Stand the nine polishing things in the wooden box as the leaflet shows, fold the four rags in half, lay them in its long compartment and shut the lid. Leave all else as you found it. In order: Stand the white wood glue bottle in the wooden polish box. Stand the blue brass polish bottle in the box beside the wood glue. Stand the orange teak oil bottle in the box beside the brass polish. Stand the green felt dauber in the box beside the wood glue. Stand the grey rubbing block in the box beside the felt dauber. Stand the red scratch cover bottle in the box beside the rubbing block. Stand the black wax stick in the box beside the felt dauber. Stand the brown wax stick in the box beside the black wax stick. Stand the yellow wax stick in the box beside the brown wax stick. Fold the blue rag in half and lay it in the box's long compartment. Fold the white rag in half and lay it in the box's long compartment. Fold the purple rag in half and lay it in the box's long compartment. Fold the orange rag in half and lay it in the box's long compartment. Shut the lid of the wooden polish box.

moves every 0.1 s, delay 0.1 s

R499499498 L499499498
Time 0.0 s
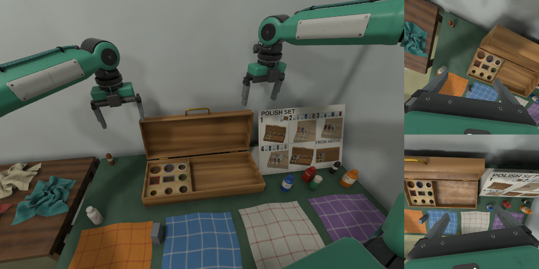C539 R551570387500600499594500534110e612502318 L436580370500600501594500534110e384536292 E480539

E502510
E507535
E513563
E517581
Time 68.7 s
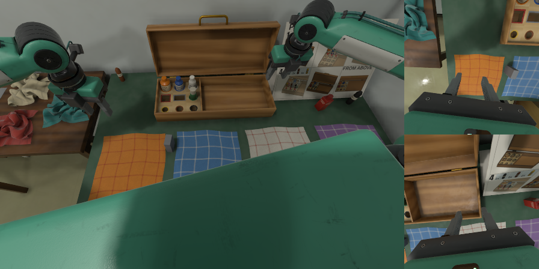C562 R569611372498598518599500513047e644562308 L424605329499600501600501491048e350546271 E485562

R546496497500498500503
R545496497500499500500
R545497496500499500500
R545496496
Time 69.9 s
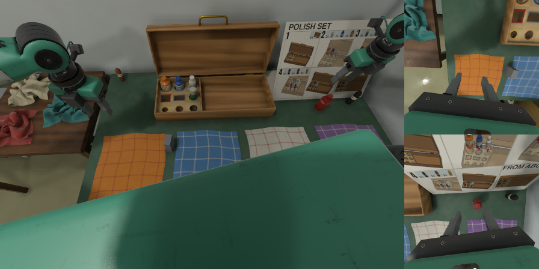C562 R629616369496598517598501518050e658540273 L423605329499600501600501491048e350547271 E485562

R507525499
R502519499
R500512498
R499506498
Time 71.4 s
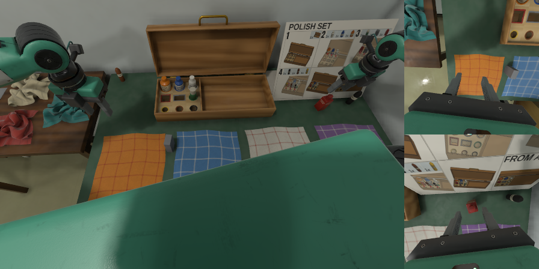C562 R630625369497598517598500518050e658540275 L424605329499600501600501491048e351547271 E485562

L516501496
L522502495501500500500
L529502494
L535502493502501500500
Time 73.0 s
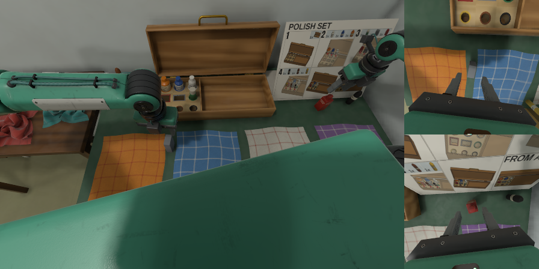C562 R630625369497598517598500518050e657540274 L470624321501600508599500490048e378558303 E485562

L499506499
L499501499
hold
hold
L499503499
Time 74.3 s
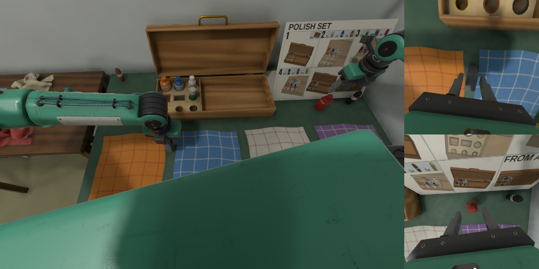C562 R630625369496598517598500518050e657540274 L470641321501600508599500490039e379568302 E485562

hold
hold
L500499499500500499460
hold
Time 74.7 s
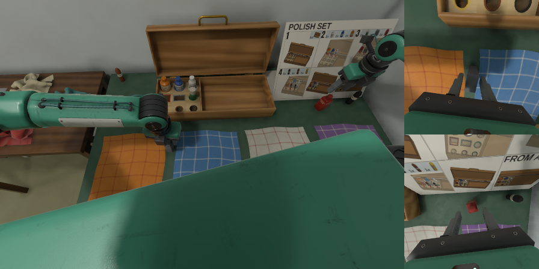C562 R630625369496598517598500518050e657540274 L470641321501600508599500490027e379569302 E485562

hold
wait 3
L499496499
L499493499
L500490499
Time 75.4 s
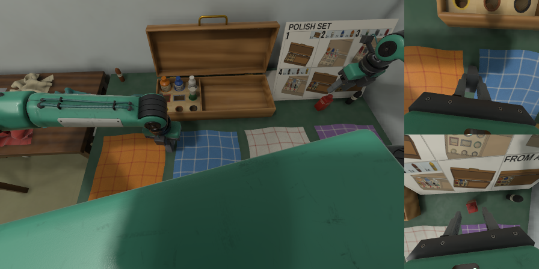C562 R630625369496598517598500518050e657540274 L470640321501600508599499490023e379568302 E485562

L500487499e501490503
L499483499
L499480499
L499479500500503500500
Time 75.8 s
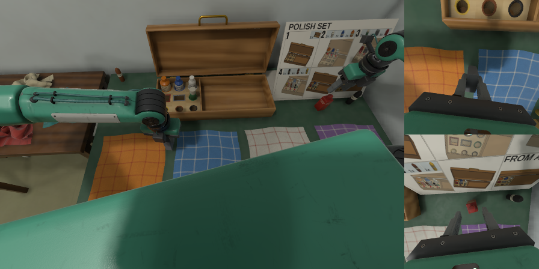C562 R630625369496598517598501518050e657540274 L470634321501600508599499490023e378563302 E485562

L500478499500506500500
L500478500500508500500
L500478502500510500500
L500479505500511500500
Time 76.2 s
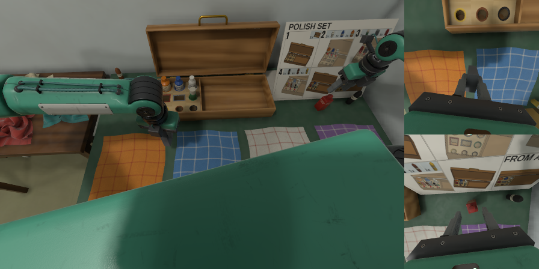C562 R630625369496598517598500518050e657540274 L471624322502600508598500480023e378557303 E485562

L501480508500513500500
L501482511500514500500
L501485514500515500500e503488503
L502489517501516500500e505490504
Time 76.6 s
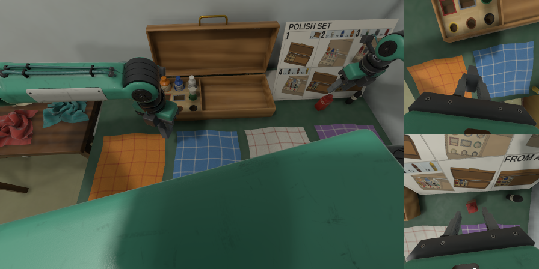C562 R630625369496598517598500518050e657541274 L471616326503600507592500461023e378552304 E485562

L502491519501517500500e505493504
L501494519500517499500e505498503
L501497519500517499500e504499503
L502500520500518500500
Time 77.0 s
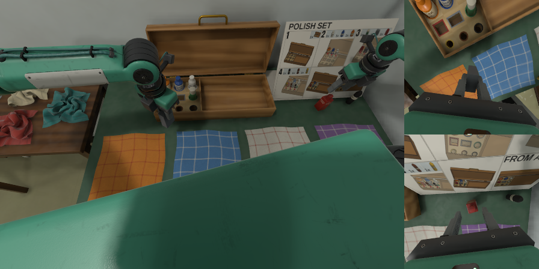C562 R630625369496598517598501518050e657541274 L472614335506600506579499438023e380550305 E485562

L502500520500518500500
L502499520501518500500
L501499520501517500500
L502499520500517500500
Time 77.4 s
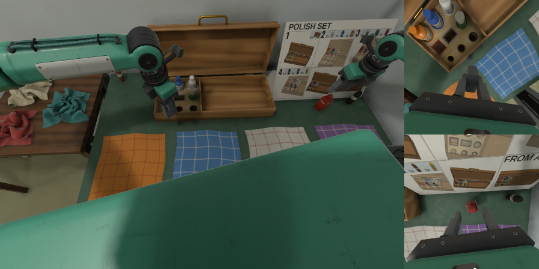C562 R630625369496598517598500518050e657540274 L473614344507600505559500419023e383550307 E485562

L502499520500518500500
L502500520501517499500
L502499519501516499500
L501499519500515500500e512500507
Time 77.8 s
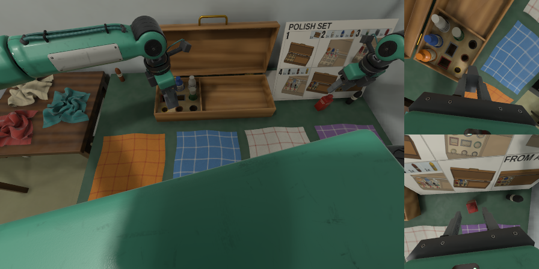C562 R630625369496598517598500518050e657540274 L474614353508600503538500408023e386551309 E485562

L501499520500515500500e512498507
L502500520501513500500
L502499520501512500500
L502498520500511500500
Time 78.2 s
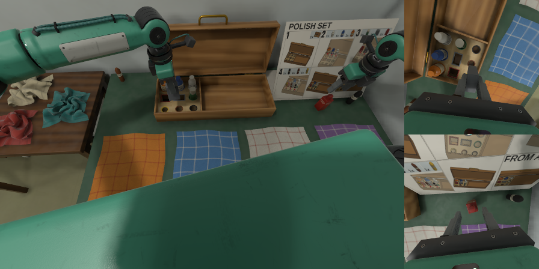C562 R630625369497598517598500518050e657540274 L476613363509600501515500401023e392551312 E485562

L501500520500509500500
L501504519501506500500
L500507517
L501511513
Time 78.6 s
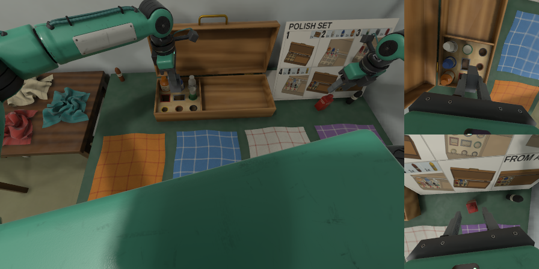C562 R630625369496598517598500518050e657540274 L476615372509600500502500400023e398553315 E485562

L500514509
L500515505
L500512501e504505501
L499508499e503502501
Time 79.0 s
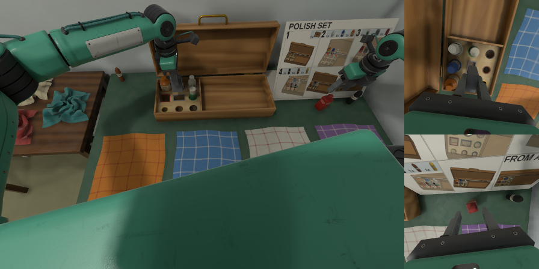C562 R630625369497598517598500518050e657540274 L477621376509600500503500400023e400556316 E485562

L499505499
hold
hold
hold
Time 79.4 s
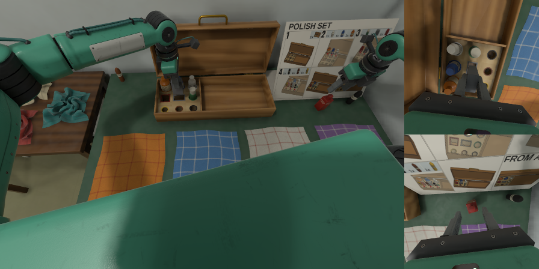C562 R630625369496598517598500518050e657540274 L477624376509600500503500400023e401557316 E485562

hold
L499499498
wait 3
L499501498
L499503498
L498504498
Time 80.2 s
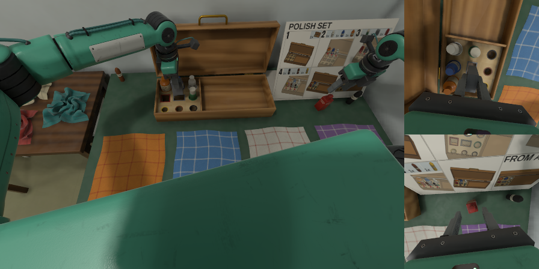C562 R630625369496598517598500518050e657540274 L477625376509600500503500400023e400557316 E485562

L498505499
L499505498
L499505498500499500500
L499504499
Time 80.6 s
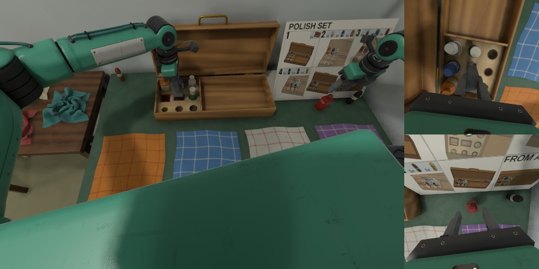C562 R630625369496598517598500518050e657540274 L476627376509600500503500400023e400559316 E485562

L499504499
L499504499
L499504498
L500504498
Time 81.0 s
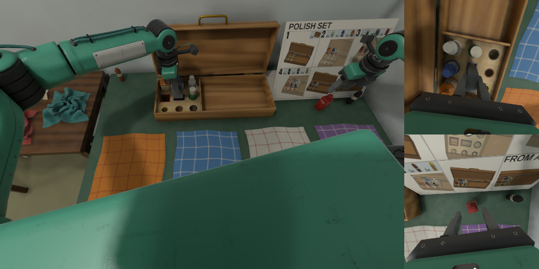C562 R630625369496598517598500518050e657540274 L476630376509600500504500400023e400560315 E485562

L500505499
L499505499
L499504499
L499504499
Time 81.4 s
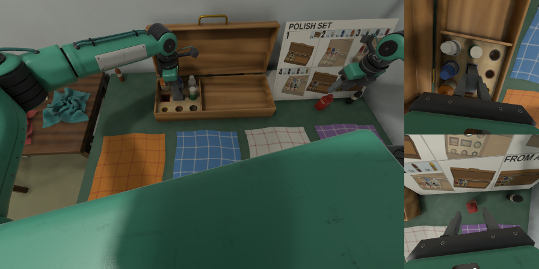C562 R630625369496598517598500518050e657540274 L476632376509600500504500400023e401561315 E485562

L499505499
L499497499
L499494499500500500500
hold
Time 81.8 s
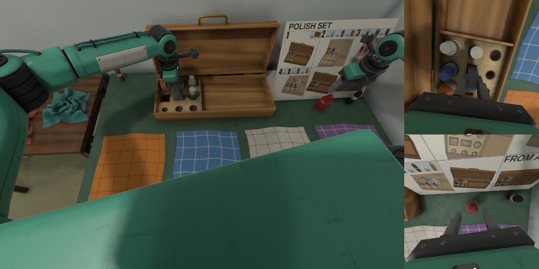C562 R630625369496598517598500518050e657540274 L476632376509600500504500400023e401562315 E485562

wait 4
L500498499
L500499499
L500502499
L500504499
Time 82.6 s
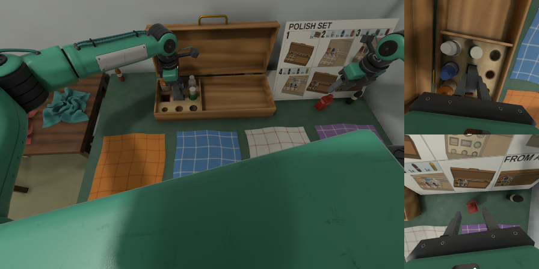C562 R630625369496598517598500518050e657540274 L476632376509600500504500400023e401562315 E485562

L499504499
L499504498
L499505498
L500505499
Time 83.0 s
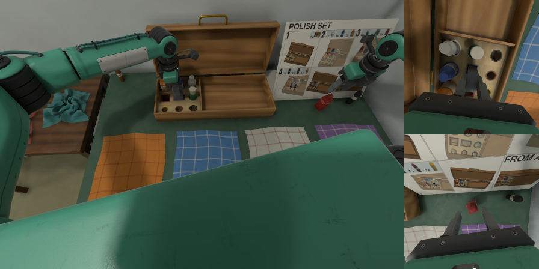C562 R630625369496598517598500518050e657540274 L476634376509600500504500400023e401563315 E485562

L500505499
L500505498
L499504499
L499504499
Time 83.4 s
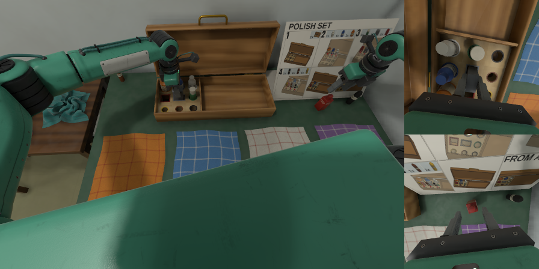C562 R630625369496598517598500518050e657540274 L477637376509600500504500400023e402565315 E485562

L499504499
L500504499
hold
L499499499
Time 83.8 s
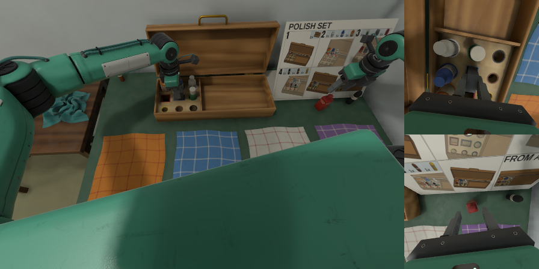C562 R630625369496598517598500518050e657540274 L477639376508600500504500400023e402566316 E485562

hold
hold
hold
hold
hold
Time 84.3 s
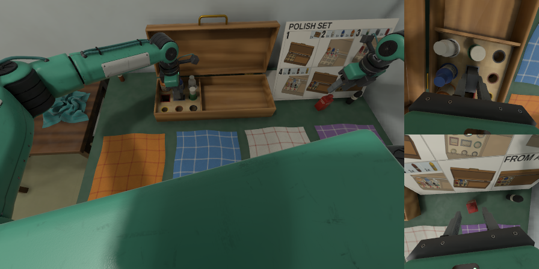C562 R630625369496598517598500518050e657540274 L476639376509600500504500400023e402566315 E485562

L500499499500500500510
hold
hold
hold
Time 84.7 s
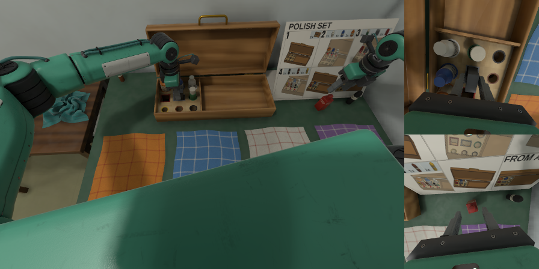C562 R630625369496598517598500518050e657540274 L477639376509600500504500400033e402566315 E485562

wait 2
L499496499
L499493499
L499489499
L500485498
L500480498
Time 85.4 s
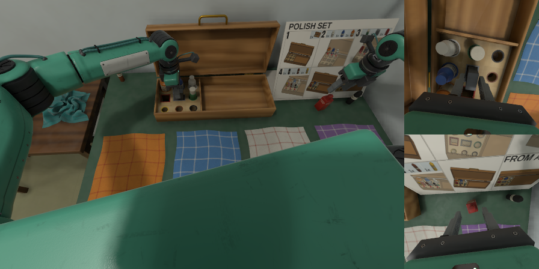C562 R630625369496598517598500518050e657540274 L476635376509600500504500400033e401564315 E485562

L499477499
L497476499
L496476499
L493477499500497499500
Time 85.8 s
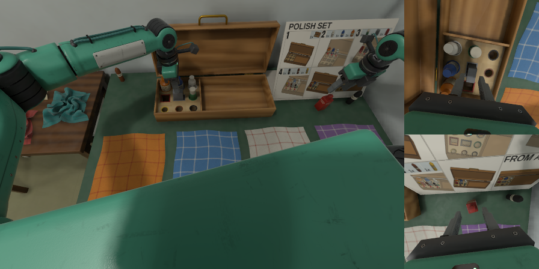C562 R630625369496598517598500518050e657540274 L476625376509600500504500400033e399559315 E485562

L488479499500495499500e492488498
L483482500501493499500
L479487500502490498500
L477492499502489498500
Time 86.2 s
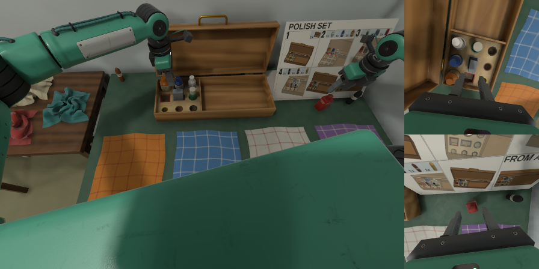C562 R630625369496598517598501518050e657540274 L471618376510600502511501401033e395555314 E485562

L476495500502488498500
L476497500503487498500
L476499500503486498503
L475499500503485498500e482500488
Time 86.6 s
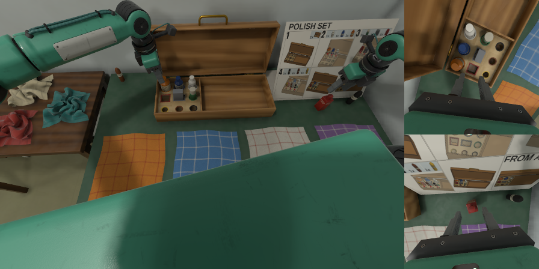C562 R630625369496598517598500518050e657540274 L460616377513599508532504405034e384555307 E485562

L475499500503484497500e481497487
L475499500503484497500e482499487
L475498500503484497500
L475498501503483497500
